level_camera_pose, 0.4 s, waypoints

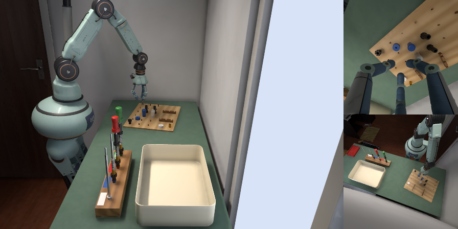R -180 611 1620, 0 100 -2, 97 0 25, 29, tips 0 -23 146, 20 11 147, -20 11 147. Base. Camera 776, 1 41 91, 100 -3 0
R455653655500600498597500525029t500500500i500500500m500500500 B500500500

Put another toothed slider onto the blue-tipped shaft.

R461670681500600500597500524030
